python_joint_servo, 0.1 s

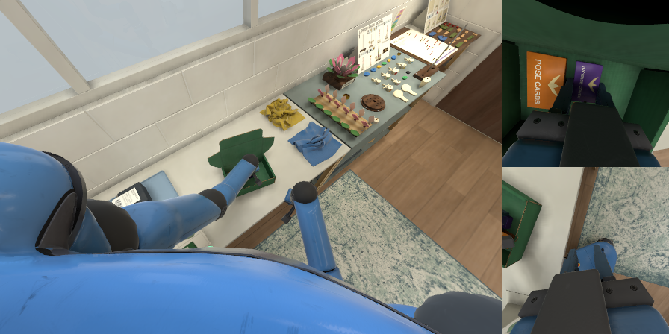R joints -24 -8 113 -7 -96 35, 404 -101 185, 21 -5 -98, -22 -98 0, 32. L joints -12 24 43 -11 -54 53, 579 147 23, 24 11 -96, 57 -82 5, 44. Torso joints 813. Base. Head 13 60. Camera 95 15 962, 49 12 -87, 23 -97 0
right.servo_j([-0.422, -0.133, 1.978, -0.127, -1.673, 0.618])
right.gripper.move(0.032)
left.servo_j([-0.207, 0.412, 0.747, -0.193, -0.950, 0.923])
left.gripper.move(0.044)
torso.move(0.813)
base.move(0.000, 0.000, 0.000)
head.move(0.235, 1.045)

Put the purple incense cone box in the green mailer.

left.servo_j([-0.208, 0.409, 0.750, -0.193, -0.952, 0.922])
left.gripper.move(0.054)
head.move(0.232, 1.045)
